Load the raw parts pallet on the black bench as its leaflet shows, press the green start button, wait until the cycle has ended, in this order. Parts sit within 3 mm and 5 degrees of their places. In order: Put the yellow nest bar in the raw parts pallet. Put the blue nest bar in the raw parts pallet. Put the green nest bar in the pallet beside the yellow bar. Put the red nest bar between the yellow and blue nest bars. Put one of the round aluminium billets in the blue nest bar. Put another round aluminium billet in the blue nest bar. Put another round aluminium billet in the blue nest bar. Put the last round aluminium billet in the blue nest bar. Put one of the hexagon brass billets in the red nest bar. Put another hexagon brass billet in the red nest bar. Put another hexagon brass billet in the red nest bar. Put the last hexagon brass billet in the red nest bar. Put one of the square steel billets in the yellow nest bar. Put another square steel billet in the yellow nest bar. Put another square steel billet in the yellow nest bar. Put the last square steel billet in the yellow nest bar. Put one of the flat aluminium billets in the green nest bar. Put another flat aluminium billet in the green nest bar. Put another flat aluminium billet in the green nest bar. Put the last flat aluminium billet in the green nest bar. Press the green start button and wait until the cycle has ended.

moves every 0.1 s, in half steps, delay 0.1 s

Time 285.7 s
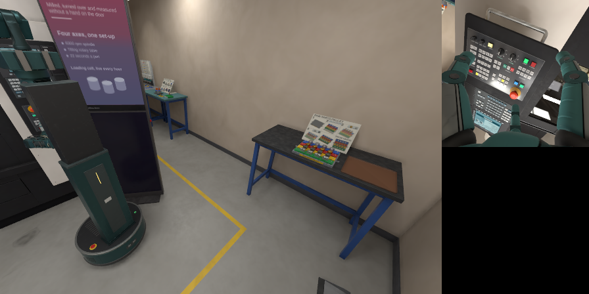C530 R146657550440505579421483441148t500416652i573542653m427542653e231638489

hold
hold
hold
hold
hold
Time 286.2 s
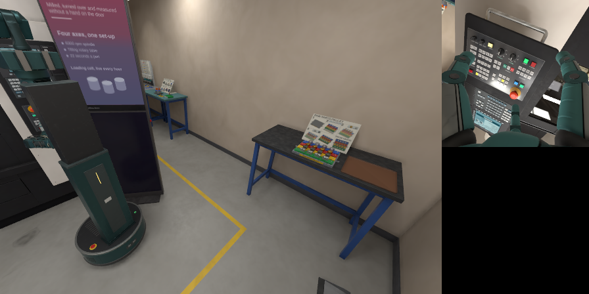C530 R146657550440505579421483441148t500416652i573542653m427542653e231638489

hold
hold
hold
hold
hold
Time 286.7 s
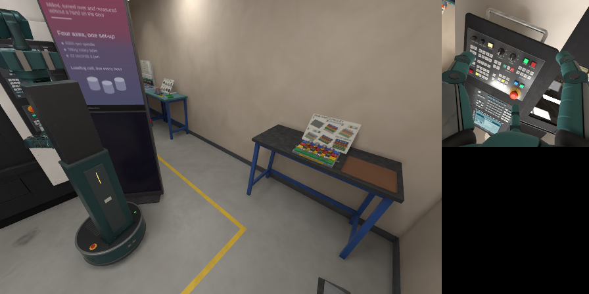C530 R146657550440505579421483441148t500416652i573542653m427542653e231638489

hold
hold
hold
hold
hold
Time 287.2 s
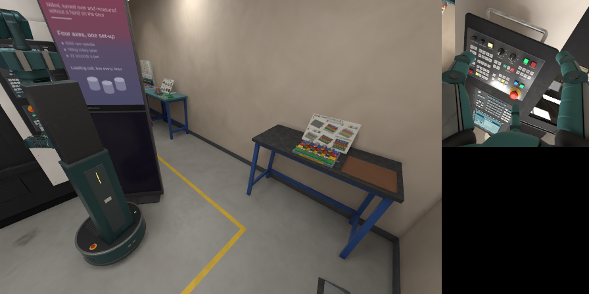C530 R146657550440505579421483441148t500416652i573542653m427542653e231638489

hold
hold
hold
hold
hold
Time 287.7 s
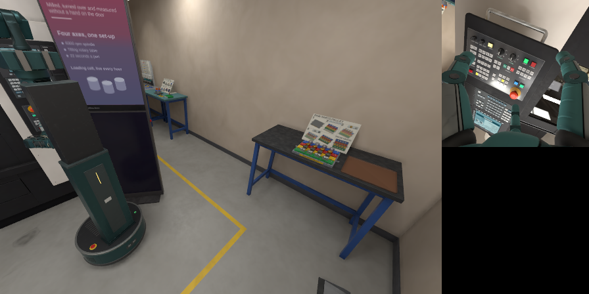C530 R146657550440505579421483441148t500416652i573542653m427542653e231638489

hold
hold
hold
hold
hold
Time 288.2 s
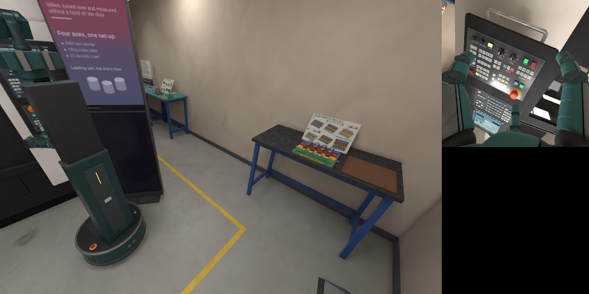C530 R146657550440505579421483441148t500416652i573542653m427542653e231638489

hold
hold
hold
hold
hold
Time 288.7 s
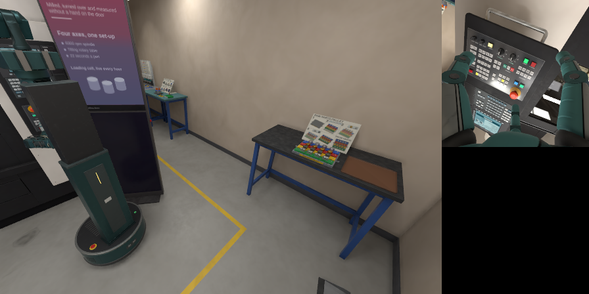C530 R146657550440505579421483441148t500416652i573542653m427542653e231638489

hold
hold
hold
hold
hold
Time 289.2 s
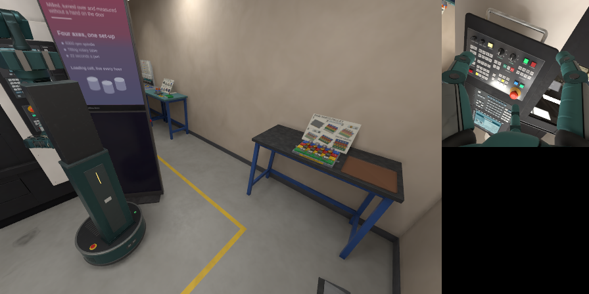C530 R146657550440505579421483441148t500416652i573542653m427542653e231638489

hold
hold
hold
hold
hold
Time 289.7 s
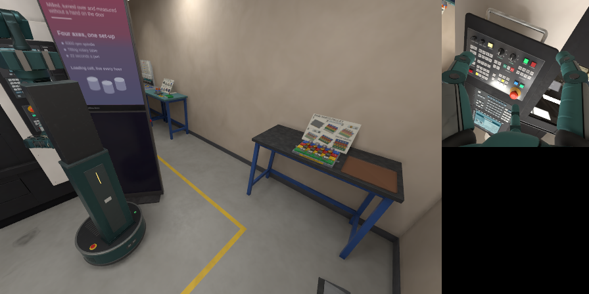C530 R146657550440505579421483441148t500416652i573542653m427542653e231638489

hold
hold
hold
hold
hold
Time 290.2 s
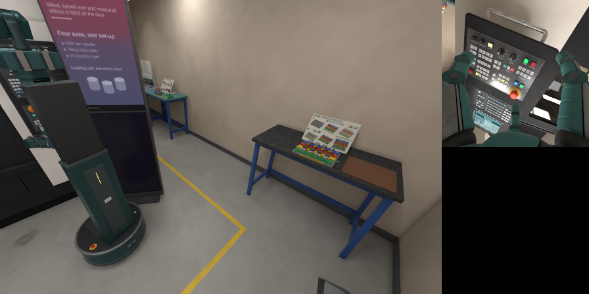C530 R146657550440505579421483441148t500416652i573542653m427542653e231638489

hold
hold
hold
hold
hold
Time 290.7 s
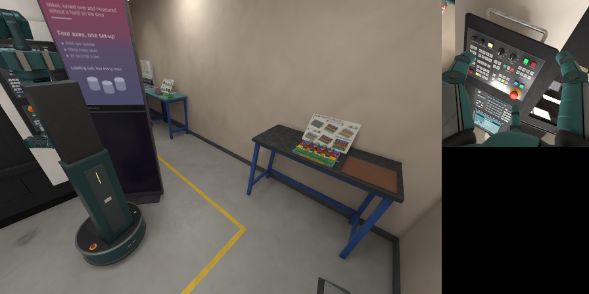C530 R146657550440505579421483441148t500416652i573542653m427542653e231638489

hold
hold
hold
hold
hold
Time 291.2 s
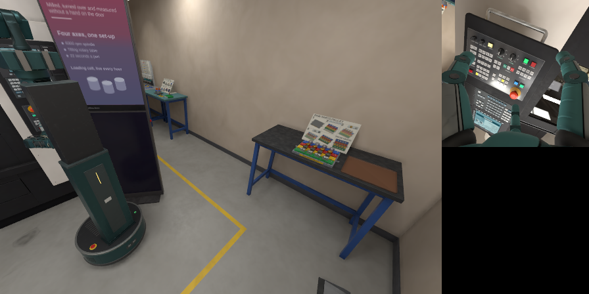C530 R146657550440505579421483441148t500416652i573542653m427542653e231638489

hold
hold
hold
hold
hold
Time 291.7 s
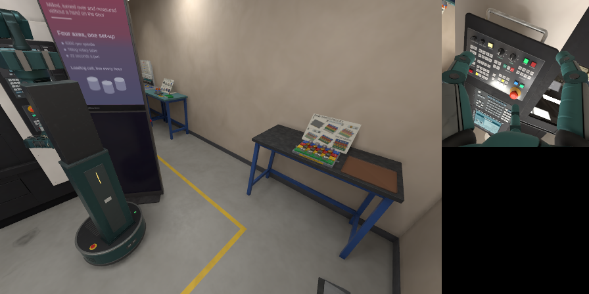C530 R146657550440505579421483441148t500416652i573542653m427542653e231638489

hold
hold
hold
hold
hold
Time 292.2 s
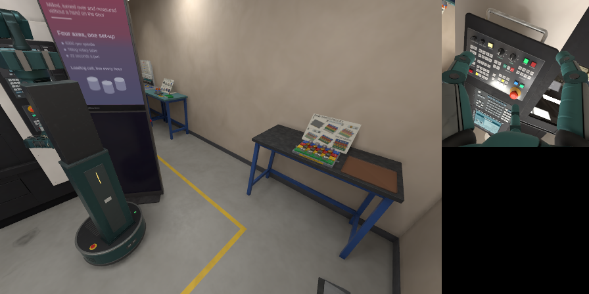C530 R146657550440505579421483441148t500416652i573542653m427542653e231638489

hold
hold
hold
hold
hold
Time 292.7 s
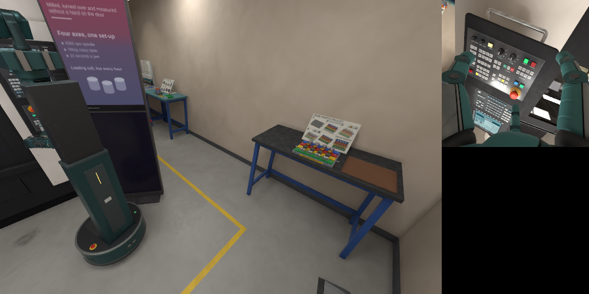C530 R146657550440505579421483441148t500416652i573542653m427542653e231638489

hold
hold
hold
hold
hold
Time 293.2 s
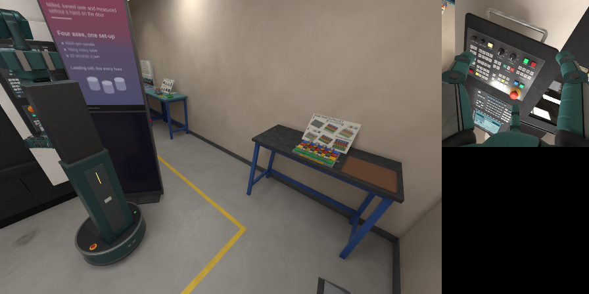C530 R146657550440505579421483441148t500416652i573542653m427542653e231638489

hold
hold
hold
hold
hold
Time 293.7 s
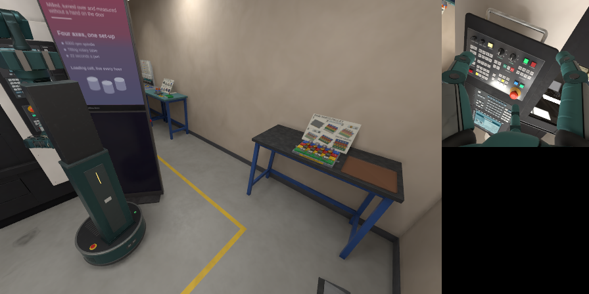C530 R146657550440505579421483441148t500416652i573542653m427542653e231638489

hold
hold
hold
hold
hold
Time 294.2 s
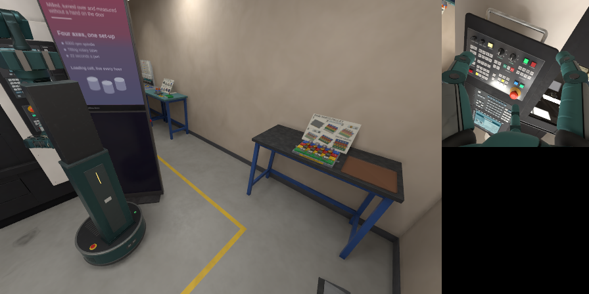C530 R146657550440505579421483441148t500416652i573542653m427542653e231638489

hold
hold
hold
hold
hold
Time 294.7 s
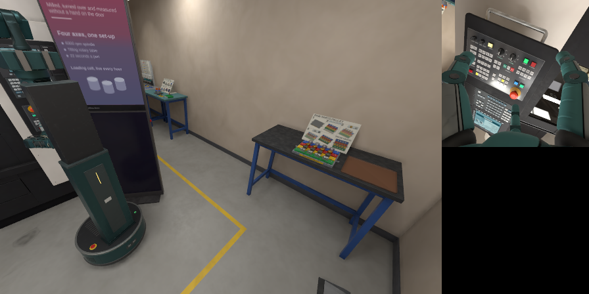C530 R146657550440505579421483441148t500416652i573542653m427542653e231638489

hold
hold
hold
hold
hold
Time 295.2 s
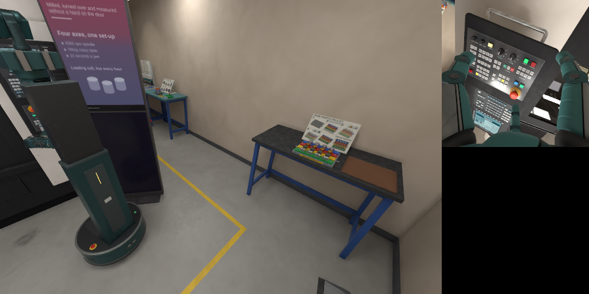C530 R146657550440505579421483441148t500416652i573542653m427542653e231638489

hold
hold
hold
hold
hold
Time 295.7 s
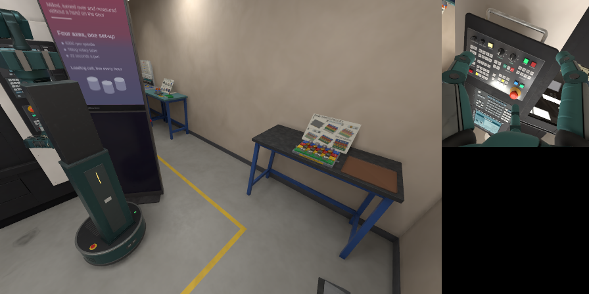C530 R146657550440505579421483441148t500416652i573542653m427542653e231638489

hold
hold
hold
hold
hold
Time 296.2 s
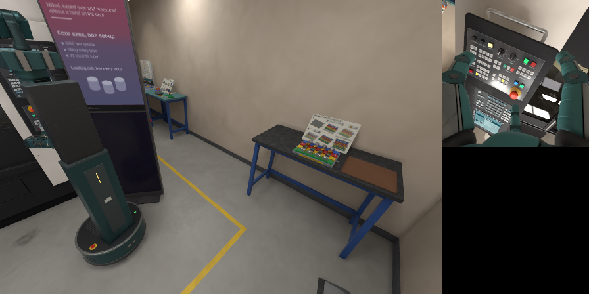C530 R146657550440505579421483441148t500416652i573542653m427542653e231638489

hold
hold
hold
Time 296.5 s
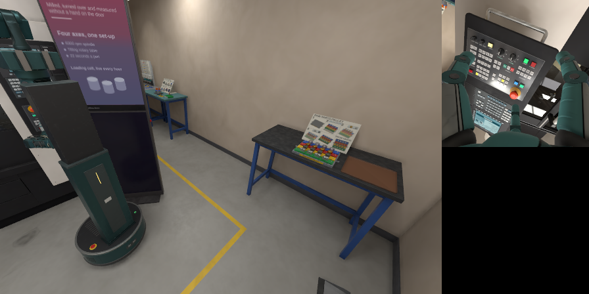C530 R146657550440505579421483441148t500416652i573542653m427542653e231638489

hold
hold
hold
hold
hold
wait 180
done
